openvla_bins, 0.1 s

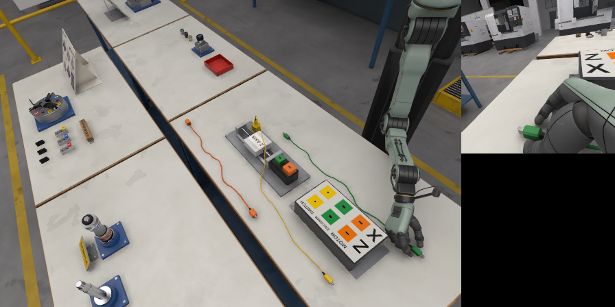R 655 338 1008, 49 86 14, -82 51 -26, 18, tips 21 30 148, 20 82 150, 8 53 90, -13 48 79. Base. Camera 1955, -14 -62 -77

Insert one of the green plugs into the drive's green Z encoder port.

128 128 128 128 128 128 27 128 128 128 128 126 128 128 128 128 128 128 128 128 128 128
